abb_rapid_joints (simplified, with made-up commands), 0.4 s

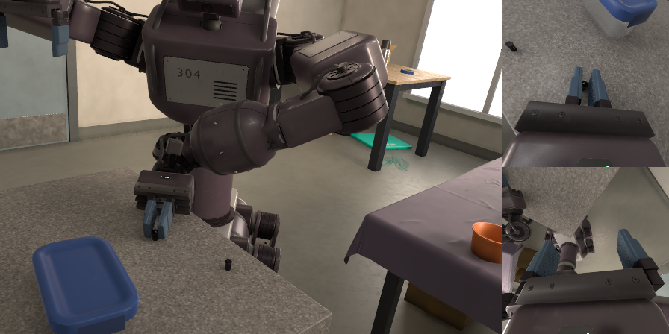R joints 124 92 -72 124 -63 98 -118, 537 -261 278, 0 0 -100, 0 -100 0, 94. L joints 112 37 -104 118 16 -95 -59, 654 -7 27, 92 1 -40, 1 -100 -2, 13. Torso joints 137. Camera 1301 146 411, -93 -1 -37, -6 99 11
T_ROB_R: MoveAbsJ [124.5,92.1,-71.7,124.0,-63.1,97.9,-117.7], v10, fine, tool0;
T_ROB_R: g_MoveTo 94.0;
T_ROB_L: MoveAbsJ [112.2,36.8,-103.8,117.7,16.3,-94.8,-58.8], v10, fine, tool0;
T_ROB_L: g_MoveTo 12.8;
Set_torso [136.9];

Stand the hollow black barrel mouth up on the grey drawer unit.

T_ROB_R: MoveAbsJ [124.6,92.2,-71.6,124.0,-63.0,97.9,-117.7], v10, fine, tool0;
T_ROB_L: MoveAbsJ [112.4,36.9,-103.7,117.5,16.6,-94.4,-59.1], v10, fine, tool0;
T_ROB_L: g_MoveTo 11.3;
